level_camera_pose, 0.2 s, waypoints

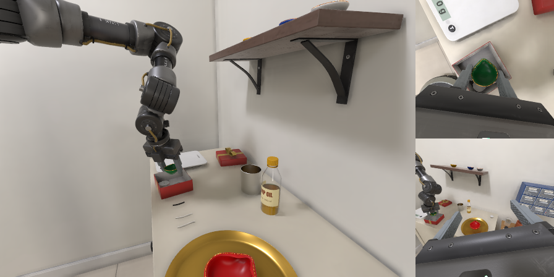R -226 -51 24, 84 7 55, 54 -33 -78, 110. L -139 290 599, 13 92 37, 95 0 -32, 53. Camera 365, -1 30 95, 100 5 0
R443487256584507555554467422110 L465573400513592537595500468053

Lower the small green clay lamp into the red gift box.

R444487256 L466577402513592537594500467047
